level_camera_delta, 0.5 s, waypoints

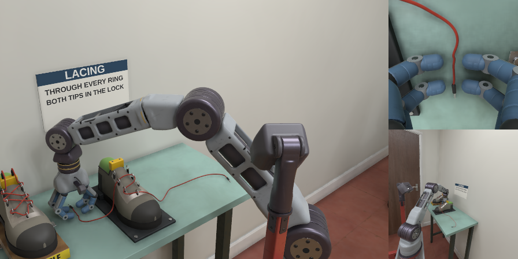R -333 697 925, 1 100 0, -77 1 -64, 21, tips 19 -18 131, 18 18 131, -18 18 130, -18 -18 130. Base. Camera 697, 1 41 91, 100 -2 0

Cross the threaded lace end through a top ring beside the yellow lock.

R499504500500500500493t500504500i500496500m500496500r500504500 B500500500
